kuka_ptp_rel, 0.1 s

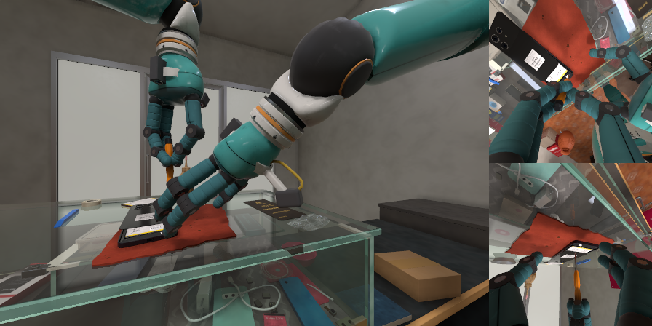R joints 113 70 -102 136 50 -41 -16, 440 -63 47, 56 46 -69, -64 77 0, 85, tips 0 -51 145, 12 51 147, -12 51 147. L joints 114 28 -74 71 -73 99 -66, 468 -30 122, 0 2 -100, -70 -71 -2, 0, tips 0 3 143, 12 -5 145, -12 -4 145. Torso joints 484. Base. Head -22 0. Camera 192 -34 114, 92 -38 0, -38 -92 0

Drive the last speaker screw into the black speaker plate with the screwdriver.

R: PTP_REL {A1 0.03, A2 -0.18, A3 0.03, A4 -0.09, A5 0.05, A6 -0.08, A7 0.05}
R: GRIP(85.1)
L: PTP_REL {A1 0.32, A2 0.10, A3 -0.81, A4 -0.42, A5 0.72, A6 -0.43, A7 10.98}
